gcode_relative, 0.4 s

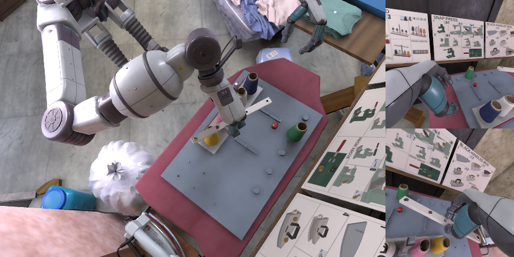R 829 -151 1024, 0 -1 -100, 93 -37 0, 14, tips 20 41 153, 34 75 155, 9 76 153. L 812 241 983, 2 -60 -80, -100 -4 0, 54, tips 21 -21 153, 34 -95 154, 9 -95 155. Base. Camera 977 -396 1736, -28 20 -94, 74 67 -8

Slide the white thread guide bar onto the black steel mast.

T1 G91 G1 X-28.8 Y47.3 Z51.9 A0.0 B0.0 C16.3 S0.5
T1 M100 (thumb) 1.2 -1.2 0.2
T1 M100 (index) -0.3 -1.2 -0.7
T1 M100 (middle) 0.2 -1.1 -0.2
T2 G91 G1 X0.0 Y0.0 Z0.0 A0.0 B0.0 C0.0 S54.2
